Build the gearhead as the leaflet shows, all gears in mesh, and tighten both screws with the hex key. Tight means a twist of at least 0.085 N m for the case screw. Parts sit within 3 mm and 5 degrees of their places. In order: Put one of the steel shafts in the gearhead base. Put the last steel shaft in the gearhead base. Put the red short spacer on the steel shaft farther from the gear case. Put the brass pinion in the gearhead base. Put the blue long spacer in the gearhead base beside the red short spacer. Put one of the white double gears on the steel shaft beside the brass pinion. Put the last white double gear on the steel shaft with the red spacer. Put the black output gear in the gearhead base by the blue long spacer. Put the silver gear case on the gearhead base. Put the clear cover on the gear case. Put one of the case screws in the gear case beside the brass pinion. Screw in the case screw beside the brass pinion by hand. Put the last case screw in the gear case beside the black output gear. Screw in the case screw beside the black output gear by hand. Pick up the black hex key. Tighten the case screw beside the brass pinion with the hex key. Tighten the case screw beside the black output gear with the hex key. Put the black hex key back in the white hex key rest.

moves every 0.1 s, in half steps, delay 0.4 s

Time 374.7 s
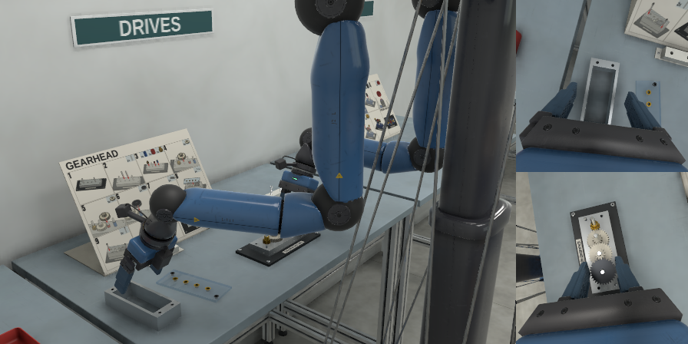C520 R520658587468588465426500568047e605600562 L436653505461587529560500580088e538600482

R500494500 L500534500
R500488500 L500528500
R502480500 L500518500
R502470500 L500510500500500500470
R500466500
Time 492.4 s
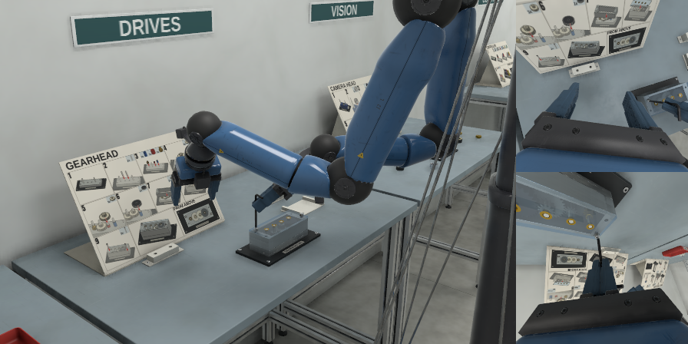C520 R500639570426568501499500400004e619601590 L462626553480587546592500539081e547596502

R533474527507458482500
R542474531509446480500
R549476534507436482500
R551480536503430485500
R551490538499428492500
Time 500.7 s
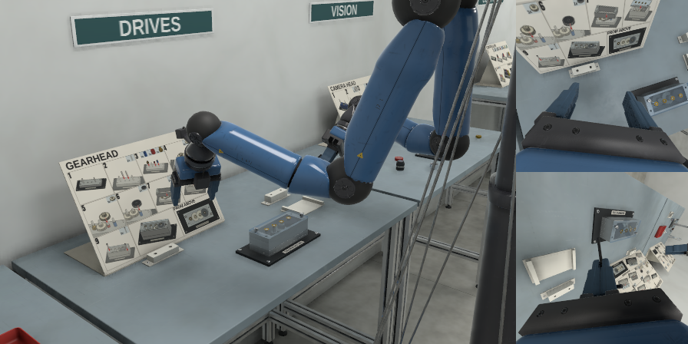C520 R546634624444571457478438425004e624600585 L461626553480587546592500539081e547596502

R540550586451564454500
R540552586455556455500
R539552584458548459500
R538548577463540464500
R535548569470532467500
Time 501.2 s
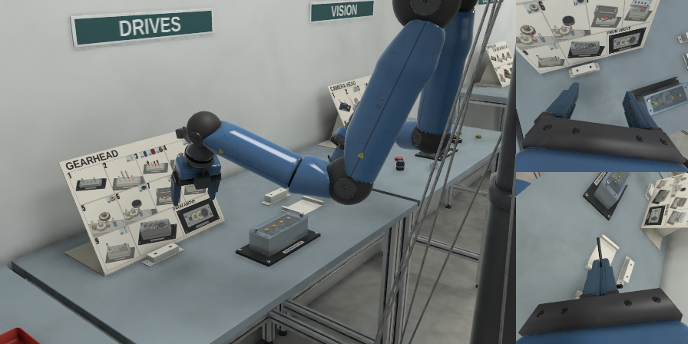C520 R558643651446573459417445511004e617600600 L462626553480587546592500539081e547596502

R526548552479522475500
R516544532489512484500
R507538515497506492500
R503530504500502498500
R502520500
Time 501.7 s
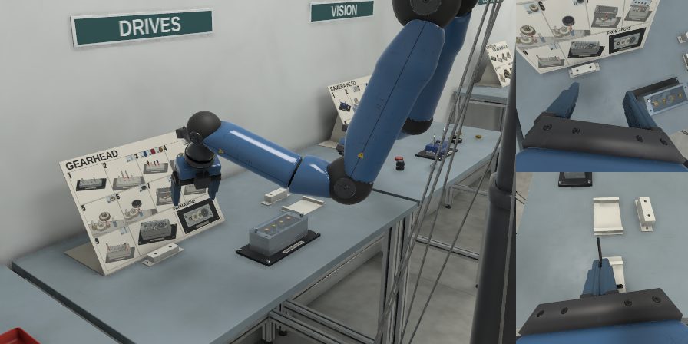C520 R569658673454574451421491560004e613593627 L462626553480587546592500539081e547596502

R500510500
hold
hold
hold
R500500498500500500515
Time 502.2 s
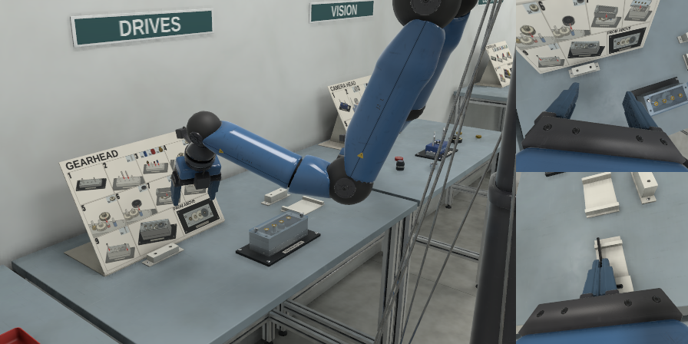C520 R571667677456574449424500565004e611587638 L462626553480587546592500539081e547596502

R500500498500500500513
hold
hold
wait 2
R502498500
R502490500
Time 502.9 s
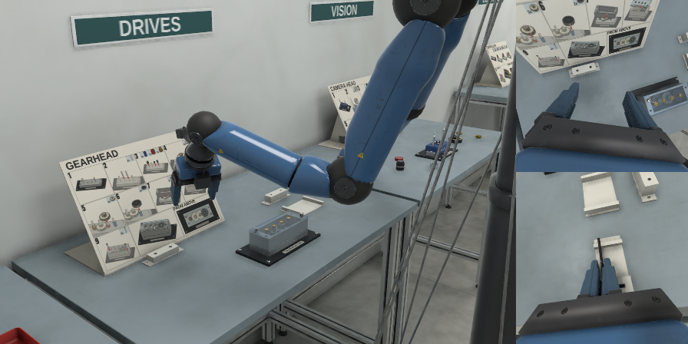C520 R571668677456574449424500565017e611587638 L462626553480587546592500539081e547596502

R500482500
R499474504506502497500
R499468508515504495500
R501468516529508491500
R500472522540512487540
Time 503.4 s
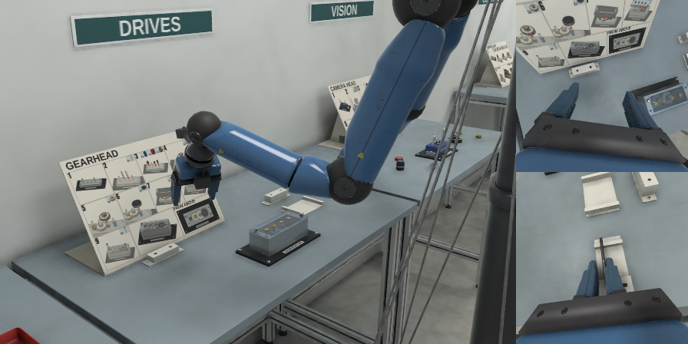C520 R571667677456574449424500565017e611587637 L462626553480587546592500539081e547596502

R499476529552514485540
R500480535560514483540
R501480538564512484540
R501478538564508484530
R500476536560504485500
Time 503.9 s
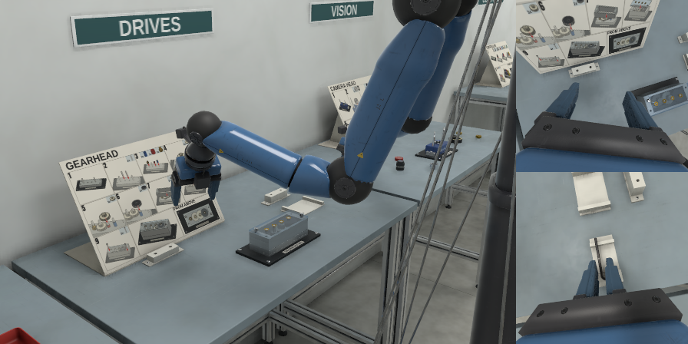C520 R571659681460586469428491569017e613594623 L462626553480587546592500539081e547596502

R501478530553502489500
R502484520537500493500
R500490514524498496500
hold
R500500502
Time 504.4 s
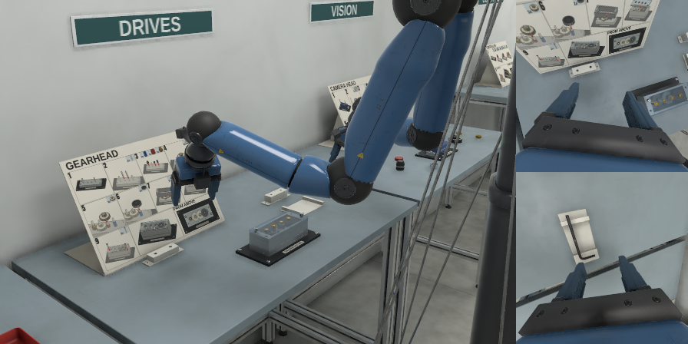C520 R571654690472594521431465563060e616600601 L462626553480587546592500539081e547596502

hold
hold
hold
hold
hold
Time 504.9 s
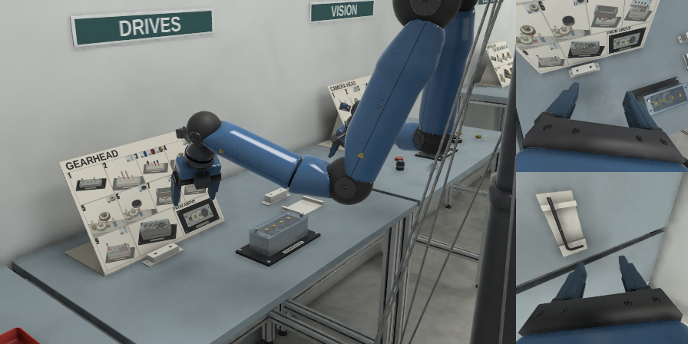C520 R571650695477587544429454553060e618600596 L462626553480587546592500539081e547596502

hold
hold
hold
hold
hold
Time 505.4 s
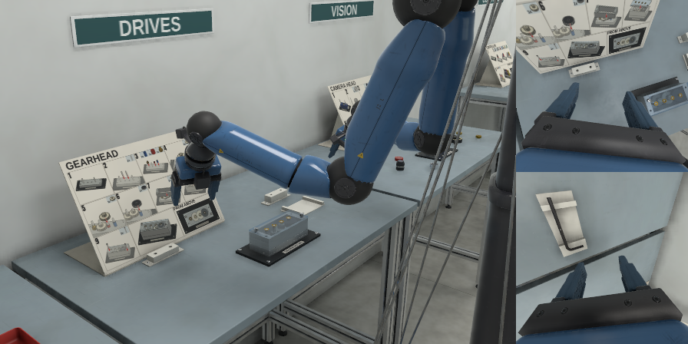C520 R571650695477587544429454553060e618600596 L462626553480587546592500539081e547596502

hold
hold
hold
hold
hold
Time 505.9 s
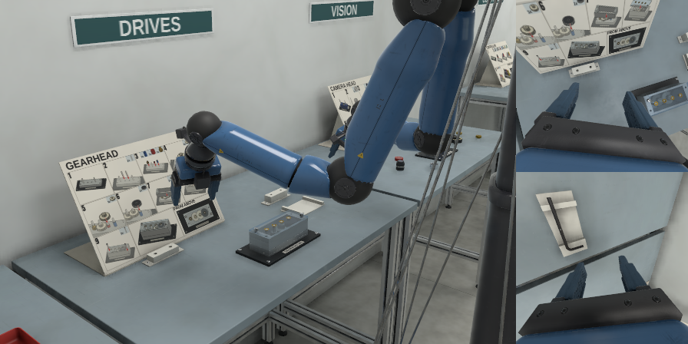C520 R571650695477587544429454553060e618600596 L462626553480587546592500539081e547596502

done
